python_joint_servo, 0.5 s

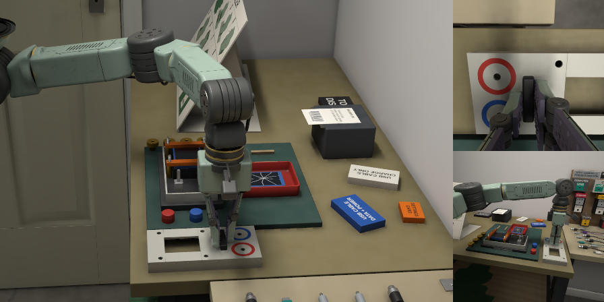R joints 33 102 87 69 80 97 11, 460 -576 43, 0 0 -100, -92 40 0, 12. Torso joints 543. Camera -84 -1502 767, 45 76 -47, 87 -50 2
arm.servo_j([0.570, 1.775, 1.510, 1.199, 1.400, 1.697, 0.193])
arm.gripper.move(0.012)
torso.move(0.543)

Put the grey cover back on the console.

arm.servo_j([0.583, 1.808, 1.492, 1.165, 1.379, 1.732, 0.207])
arm.gripper.move(0.000)
